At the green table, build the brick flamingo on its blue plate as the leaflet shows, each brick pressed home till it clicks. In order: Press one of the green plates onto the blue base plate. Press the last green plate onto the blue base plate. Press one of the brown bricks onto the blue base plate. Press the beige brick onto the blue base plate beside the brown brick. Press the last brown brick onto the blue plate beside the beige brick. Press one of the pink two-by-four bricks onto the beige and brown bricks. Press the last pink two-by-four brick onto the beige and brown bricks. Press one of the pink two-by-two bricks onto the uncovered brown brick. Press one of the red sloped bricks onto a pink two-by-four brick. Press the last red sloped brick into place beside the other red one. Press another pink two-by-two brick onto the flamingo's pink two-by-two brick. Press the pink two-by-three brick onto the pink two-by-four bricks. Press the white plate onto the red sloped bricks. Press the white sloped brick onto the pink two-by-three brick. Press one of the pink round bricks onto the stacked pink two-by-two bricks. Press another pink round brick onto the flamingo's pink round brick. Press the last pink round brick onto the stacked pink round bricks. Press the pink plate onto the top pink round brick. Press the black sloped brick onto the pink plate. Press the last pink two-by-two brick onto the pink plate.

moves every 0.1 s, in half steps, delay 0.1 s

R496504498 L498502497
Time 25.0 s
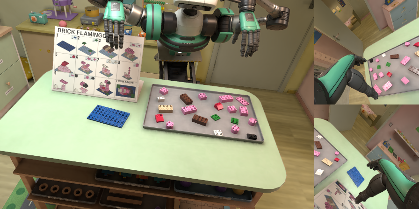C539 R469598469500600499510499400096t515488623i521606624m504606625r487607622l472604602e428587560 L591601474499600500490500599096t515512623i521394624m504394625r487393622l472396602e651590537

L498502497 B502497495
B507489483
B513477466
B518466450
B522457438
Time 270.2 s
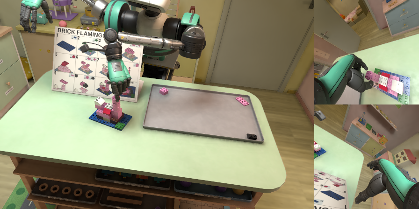C539 R385598490500600499471499404096t515488623i521606624m504606625r487607622l472604602e384586590 L469639431499600500461500592026t514482624i515427626m507456567r490460558l479461553e541604474

Lm500500505r500500502
Lm500501504r500499504l500500502
Lr500499504
Ll500500502
Lt500497500i500504500m500500501r500501502l500500502
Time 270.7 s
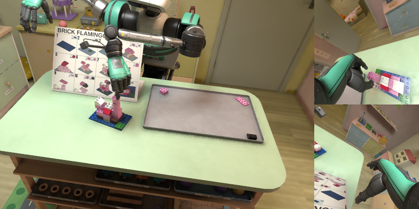C539 R385598490500600499471499404096t515488623i521606624m504606625r487607622l472604602e384586590 L469638432499600500462500592025t515481624i515426626m507457573r490459564l478461557e541604474

Lt500492500i500509500
L502504499t500488500i501513500
Lt500489500i501512500
Lt500491500i501507500
Lt500497500i500504500
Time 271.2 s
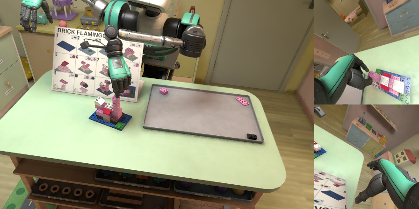C539 R385598490500600499471499404096t515488623i521606624m504606625r487607622l472604602e384586590 L469638432499600500462500592005t515468624i516440626m507457574r490460566l478461559e542604474

Lt500501500
L499506498t500496498i501506498m500500499r500500499
Lt500498500i500500499m499500500r500500501
Lr500500501
hold
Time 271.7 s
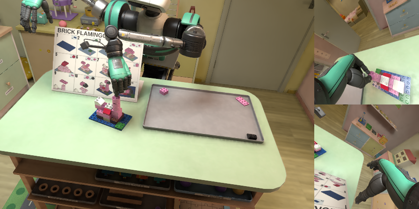C539 R385598490500600499471499404096t515488623i521606624m504606625r487607622l472604602e384586590 L469639432499600500462500592000t515464624i516444625m506457574r490460566l478461559e542604474

Li500499501
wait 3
L501510497
L501518497
L500522496
L499522498502500499500
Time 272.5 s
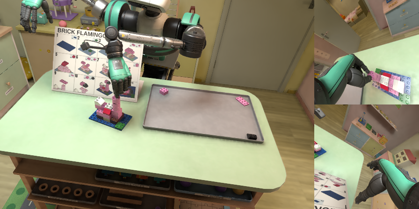C539 R385598491500600499471499404096t515488623i521606624m504606625r487607622l472604602e384586590 L469640432499600499462500592000t515465624i516442626m506457574r490460566l478461559e542605474

L501528497
L501534497
Lt500499500
Li499499500
hold
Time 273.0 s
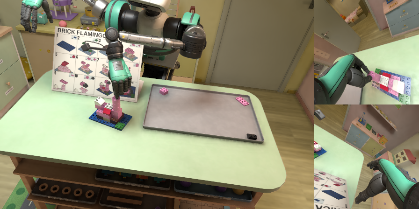C539 R385598491500600499471499404096t515488623i521606624m504606625r487607622l472604602e384586590 L469640432499600498462501592000t515465624i516442625m506457574r490460566l478461559e542605474

hold
L500514496t500499500
L498500497
L498496497
L499496498
hold
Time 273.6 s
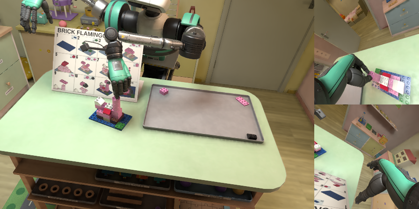C539 R385599490500600499471499404096t515488623i521606624m504606625r487607622l472604602e384586590 L469640431500600500462500592000t515464624i516442625m506457574r490460566l478461559e542605474

Lt500501500
hold
hold
L499498498t500505500i499495500
L499492498t500506500i499494500
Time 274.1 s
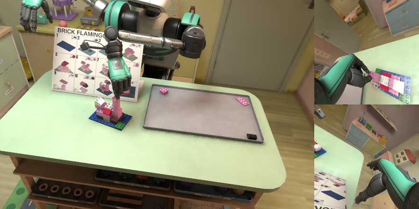C539 R385598491500600499471499404096t515488623i521606624m504606625r487607622l472604602e384586590 L469639432500600500462500592000t515465624i516442625m506457574r490460566l478461559e542605474

L499492498
hold
hold
hold
L521498504500510500500t500499500i500501500
L544490511500520500500e570490495
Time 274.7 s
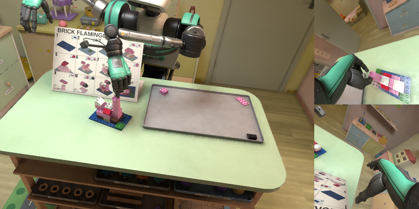C539 R385598490500600499471499404096t515488623i521606624m504606625r487607622l472604602e384586590 L469638432500600500462500593009t515470624i515437625m506456574r490460566l478461559e543604474

L580492520500534500500e616490498
L604498526500546500500
L620504532500552500500i500499500
L624508535502552499500
L624514535502550499500
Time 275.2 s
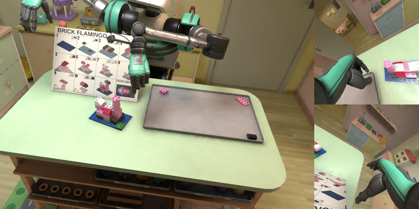C539 R385598490500600499471499404096t515488623i521606624m504606625r487607622l472604602e384586590 L493636439500600499497501600007t515469624i516438625m506457574r490460566l478461559e579607478

L624520535502550499500e653530583
L624530535502546499500e644530602
L621536534502544499500
L618540533502542499500
L618542533502538499500
